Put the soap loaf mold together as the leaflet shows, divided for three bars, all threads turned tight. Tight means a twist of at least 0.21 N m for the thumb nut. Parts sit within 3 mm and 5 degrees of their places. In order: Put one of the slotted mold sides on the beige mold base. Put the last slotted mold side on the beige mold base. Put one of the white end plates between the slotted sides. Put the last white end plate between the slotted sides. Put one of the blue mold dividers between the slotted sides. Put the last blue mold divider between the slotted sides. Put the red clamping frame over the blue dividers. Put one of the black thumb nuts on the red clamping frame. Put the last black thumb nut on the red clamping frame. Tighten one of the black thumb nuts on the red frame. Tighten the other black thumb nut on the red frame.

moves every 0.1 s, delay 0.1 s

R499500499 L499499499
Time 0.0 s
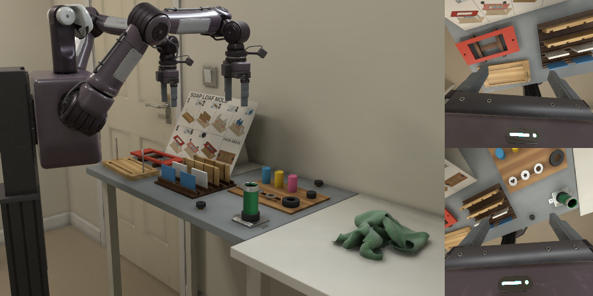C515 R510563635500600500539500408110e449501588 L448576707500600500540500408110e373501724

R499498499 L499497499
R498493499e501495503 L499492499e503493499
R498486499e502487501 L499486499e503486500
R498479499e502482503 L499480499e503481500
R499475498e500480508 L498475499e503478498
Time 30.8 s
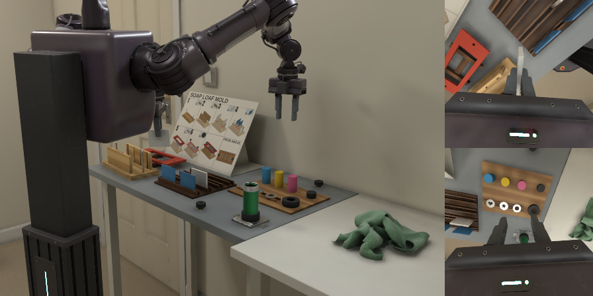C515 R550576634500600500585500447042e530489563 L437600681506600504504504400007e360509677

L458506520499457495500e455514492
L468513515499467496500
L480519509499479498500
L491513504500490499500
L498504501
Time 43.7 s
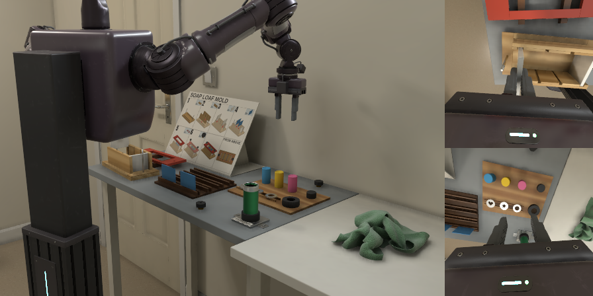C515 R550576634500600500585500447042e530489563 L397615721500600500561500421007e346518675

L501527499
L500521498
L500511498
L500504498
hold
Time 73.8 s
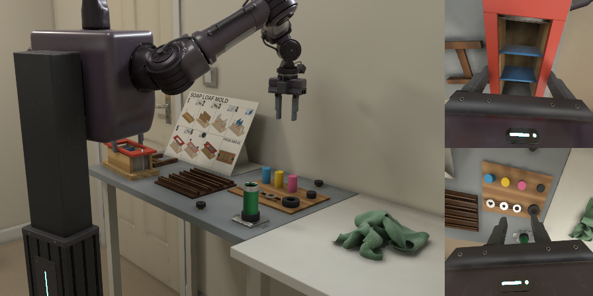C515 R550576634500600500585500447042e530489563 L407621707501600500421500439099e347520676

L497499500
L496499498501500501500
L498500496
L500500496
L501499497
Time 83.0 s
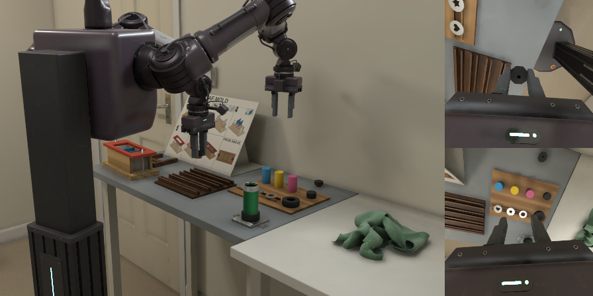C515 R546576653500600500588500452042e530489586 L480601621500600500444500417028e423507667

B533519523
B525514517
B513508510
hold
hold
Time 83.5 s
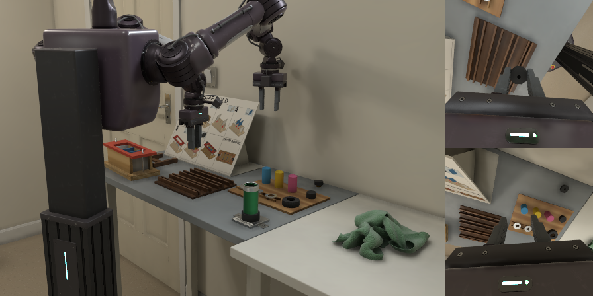C515 R540577679500600499591500458042e529489604 L475602643500600499450499413028e418507679

hold
hold
hold
hold
hold
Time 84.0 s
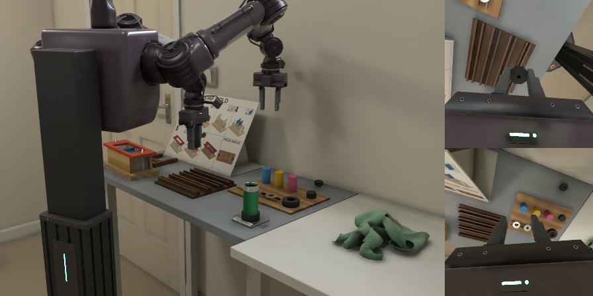C515 R540577677500600500591500458042e528489605 L476602641500600500450500413028e417507679

hold
hold
hold
L489497511500493500500
L477496523500486500500e477498520
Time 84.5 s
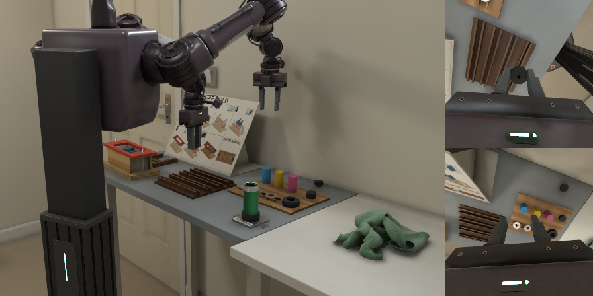C515 R540576677500600500591500458042e529489604 L475601641500600500451500413028e416507681

L466497533499479500500e467490523
L459498540500474500500e458490526
L457498541500472500500e453498527
L457499542500471500500e449503525
L457500542500471501500e449504520
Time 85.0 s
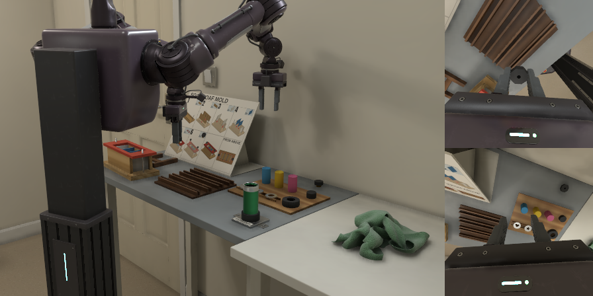C515 R540576677500600500591500458042e529489604 L456600662501600500495500400028e391504695

L457500543500472501500e449497513
L457499544500472500500e449491506
L457499543500471500500e448496504
R498499499 L457499543501471500500e450504502
L457500543501472501500e454506499
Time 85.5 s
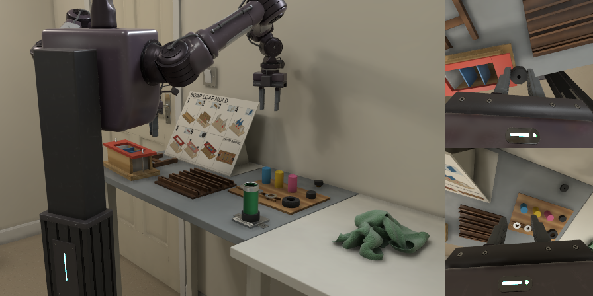C515 R540576677500600500591500458042e529489604 L432600686500600499548499412028e361503699

L457499543500472501500e455507496
L457499543500472500500e458508493
L457500543500471500500e463508492
L458500542501471500500e469507491
L458500542501472501500
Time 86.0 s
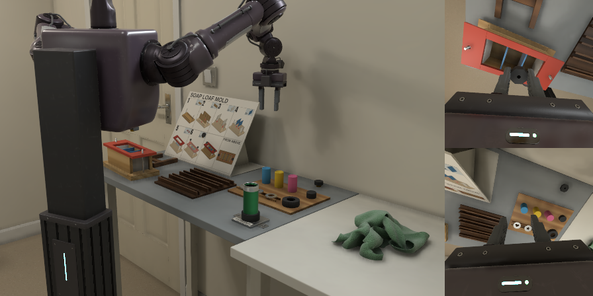C515 R540576677500600500591500458042e529489604 L408600710501600499587499451028e338507694

L460502540500474501500
L470507530500480500500
L480512519501487500500
L490508509501493501500
hold
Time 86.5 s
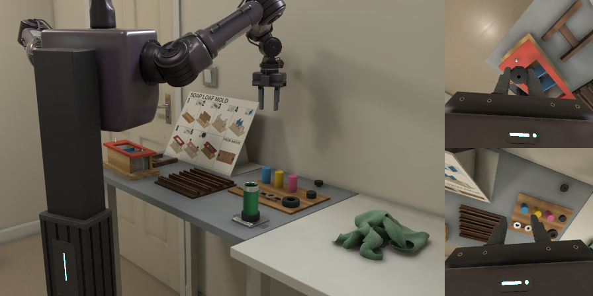C515 R540576678500600500591500458042e529489604 L391604727500600499599500487028e331512692

hold
hold
hold
hold
L501500498
L502500498
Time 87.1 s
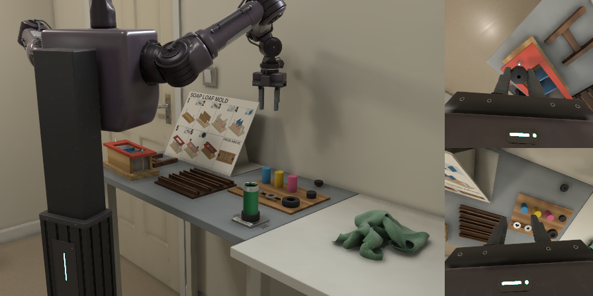C515 R540576677500600500591500458042e529489604 L392604727500600500599500488028e331512692

L501499498
hold
hold
hold
L499507500500500499500
L499515500
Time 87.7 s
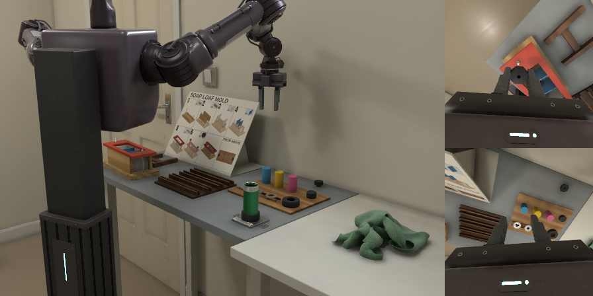C515 R540576677500600500591500458042e529489604 L392605727500600500599500488028e331512692

L498516499
L499513499
L500508499
L500505498e504498502
L500504499
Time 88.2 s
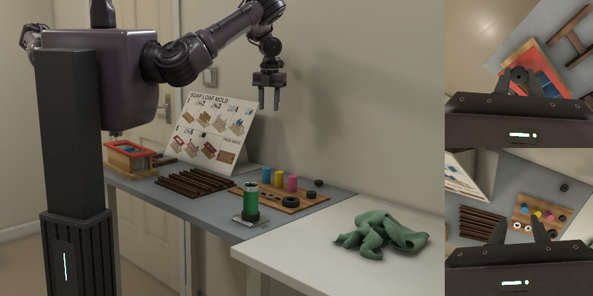C515 R540576677500600500591500458042e529489604 L392612727500600500599500488028e332514693

L500503499
L499502499
hold
hold
hold
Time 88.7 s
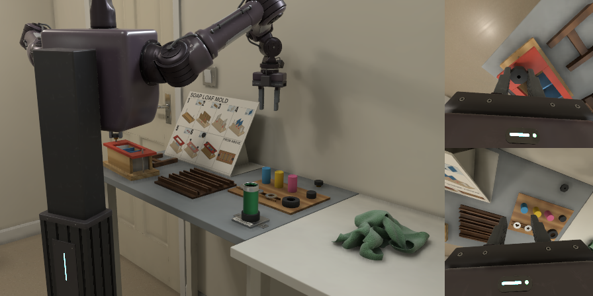C515 R540576677500600500591500458042e529489604 L392614727500600500599500488028e332514693

L500502498
L500504498
L499505499
L500504499
L500502499
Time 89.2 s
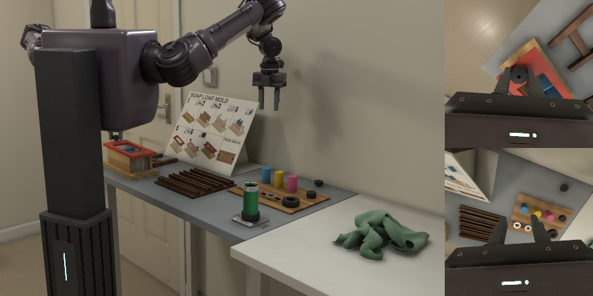C515 R540576677500600500591500458042e529489604 L392616727500600500599500488028e333515694

hold
hold
hold
R509507494501502499500
R519515488501505499500e512516492
R529523481502508498500e517523486
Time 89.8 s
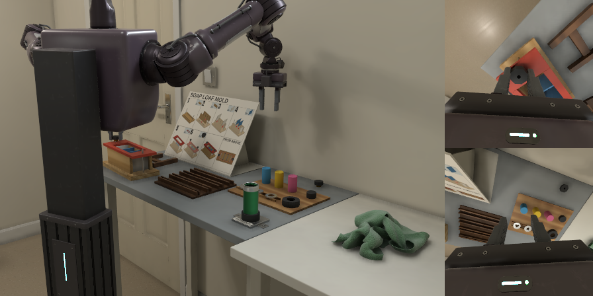C515 R542579676501600500590499456042e531492602 L392616727500600500599500488028e333515694

R537529478503510497500e519527481
R541531476504511497500e519532479
R542532475504511497500e517534478
R542533474504511497500e513532480
R541533475504511497500e510531483
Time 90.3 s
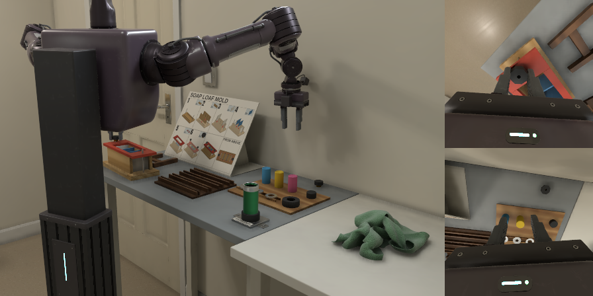C515 R564595664506600506579499439042e541509589 L392616727500600500599500488028e333515694

R536538480503510498500e507531491
R530544484503508498500e504526498
R521548492e502525508
R512548499501502499500e501524516
R505539503
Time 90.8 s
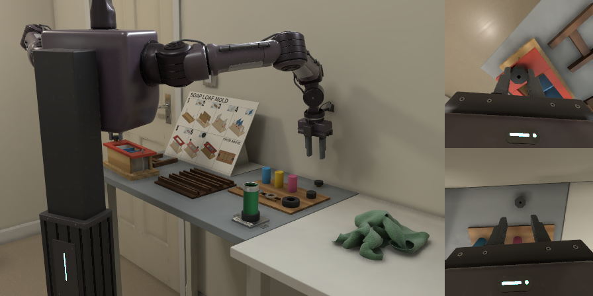C515 R581619656510599509570500428042e543524588 L392616727500600500599500488028e333515694

R501527502
R499513501
hold
hold
hold
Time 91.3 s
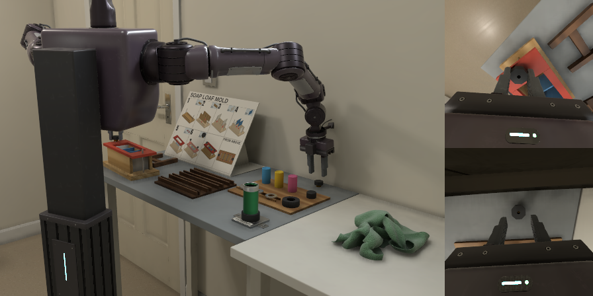C515 R582629657510599509569500428042e543527591 L392616727500600500599500488028e333515694

hold
R500499500
hold
hold
R499499499
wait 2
R501510501499502502500
R502522502498503503500
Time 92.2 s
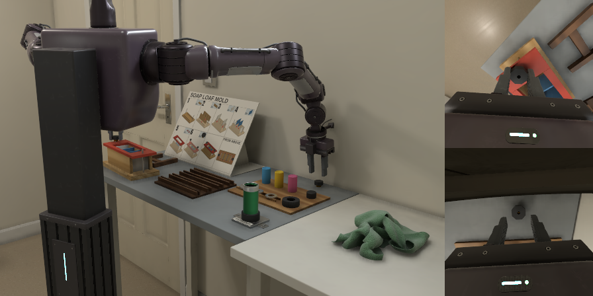C515 R582630657510599509569500428042e543528593 L392616727500600500599500488028e333515694

R502525503
R502521502
R500511500500500500500
R499502499
hold
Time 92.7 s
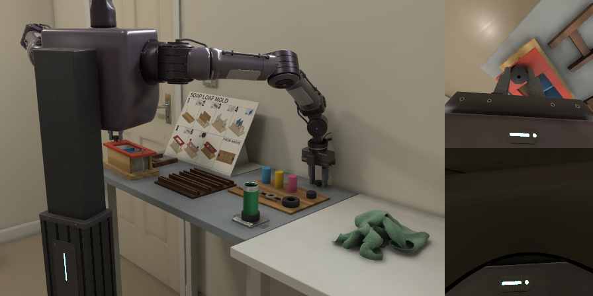C515 R583640658507599507567500426042e541533599 L392616727500600500599500488028e333515694

R499499499500500500460
R499499499500500500460
R499499499500500500460
R500499499
R500499499500500500467
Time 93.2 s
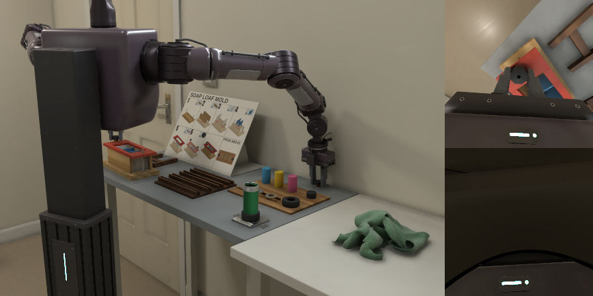C515 R583640658507599507567500426029e541533599 L392616727500600500599500488028e333515694

hold
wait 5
R498485498
R497470497
R495455496e503477486
R494444495e503474483
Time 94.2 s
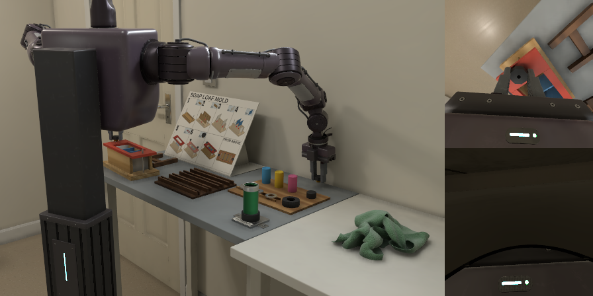C515 R583632658507599507567500426028e543527594 L392616727500600500599500488028e333515694

R493438495500498500500e501475484
R489441496499494500500
R478454499498480499500
R467468503497465497500
R462484506496457497500
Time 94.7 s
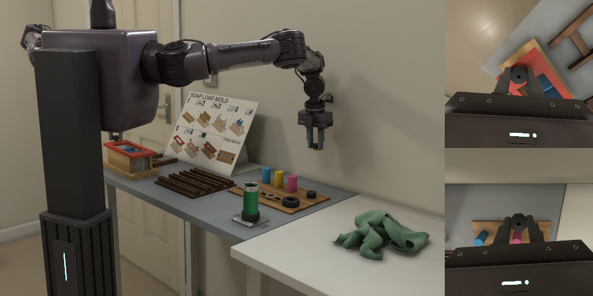C515 R575603656508599508582498443028e543516583 L392616727500600500599500488028e333515694

R461494507496455497500
R461499507496456497500e499493504
R461500506497456497500e499493505
R461499506497455497500e498492508
R462500506497456497500
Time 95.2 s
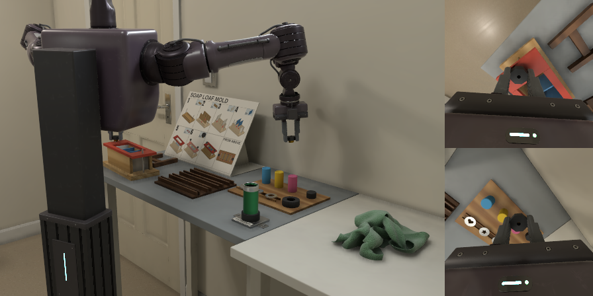C515 R554600660508599507596491525028e542513584 L392616727500600500599500488028e333515694

R462499507497456498500
R461499507496456498500
R462499506496456497500e497491516
R462499506497456497500e496489516
R462499506497456497500e495490519
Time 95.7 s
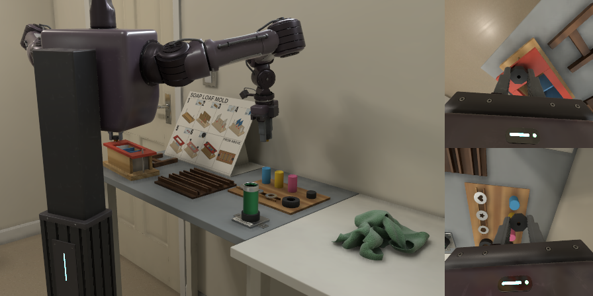C515 R533600664508599507544491589028e541509590 L392616727500600500599500488028e333515694

R462500506497455497500e494491521
R462500506497455497500e492490523
R462499506497456497500e491490524
R462499507497456497500e490490525
R462499506497456497500e488490526
